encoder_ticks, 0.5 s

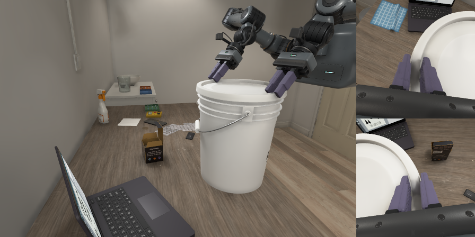R joints 119 21 -106 99 -70 -15 -14, 615 -61 368, 67 4 -74, 4 -100 -1, 21. L joints 126 42 -114 113 -67 -15 -19, 593 215 367, 67 3 -74, 5 -100 1, 21. Torso joints 454. Base. Camera 1086 634 489, -39 -86 -33, -91 41 0
3404,2283,845,3180,1256,1877,1891,21,3487,2529,749,3334,1284,1874,1836,21,454,0,0,2048

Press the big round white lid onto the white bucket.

3403,2286,843,3186,1260,1870,1888,61,3483,2533,748,3336,1290,1864,1834,44,454,0,0,2048
